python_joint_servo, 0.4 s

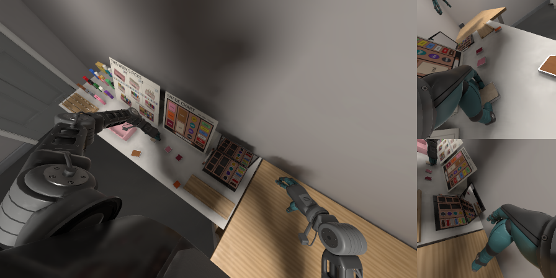R joints -17 43 -1 132 53 -68 -17, 379 -233 264, 0 1 -100, 70 71 1, 96, tips 15 -12 123, 21 106 124, 4 106 125, -13 107 122. L joints 20 61 -70 46 143 -61 -139, 287 539 -4, 0 -1 -100, -10 99 -1, 23, tips 16 -20 106, 17 -73 107, 7 -43 71, -10 -41 63. Torso joints 718. Base. Head 35 69. Camera 206 32 896, 30 21 -93, 57 -82 0
right.servo_j([-0.288, 0.744, -0.023, 2.298, 0.918, -1.192, -0.303])
right.gripper.move(0.096)
right.move_thumb(0.015, -0.012, 0.123)
right.move_index(0.021, 0.106, 0.124)
right.move_middle(0.004, 0.106, 0.125)
right.move_ring(-0.013, 0.107, 0.122)
left.servo_j([0.343, 1.071, -1.229, 0.808, 2.497, -1.057, -2.427])
left.gripper.move(0.023)
left.move_thumb(0.016, -0.020, 0.106)
left.move_index(0.017, -0.073, 0.107)
left.move_middle(0.007, -0.043, 0.071)
left.move_ring(-0.010, -0.041, 0.063)
torso.move(0.718)
base.move(0.000, 0.000, 0.000)
head.move(0.610, 1.201)

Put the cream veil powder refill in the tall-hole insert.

left.servo_j([0.319, 1.175, -1.224, 1.056, 2.471, -0.935, -2.326])
left.gripper.move(0.007)
left.move_thumb(0.016, -0.026, 0.104)
left.move_index(0.018, -0.066, 0.106)
left.move_middle(0.007, -0.043, 0.066)
left.move_ring(-0.010, -0.041, 0.059)
